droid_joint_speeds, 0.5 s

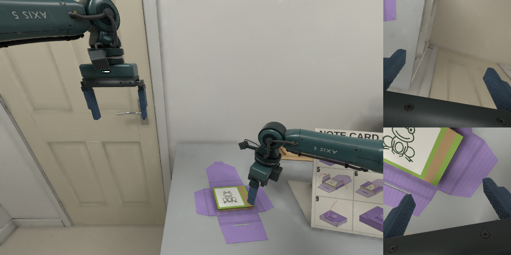R joints 93 52 -97 101 -89 85 6, 466 -247 68, -1 0 -100, 68 -73 -1, 96. L joints 133 24 -115 71 -52 98 -139, 502 156 335, 0 0 -100, 0 100 0, 110. Torso joints 342. Base. Camera 121 -6 480, 89 -5 -45, -6 -100 0

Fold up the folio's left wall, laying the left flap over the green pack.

[0.06, 0.00, 0.03, 0.00, 0.05, 0.07, 0.00, 0.13, 0.00, 0.00, 0.00, 0.01, 0.00, -0.01, 0.00, 0.00, -0.036, 0.000, 0.000, 0.000]
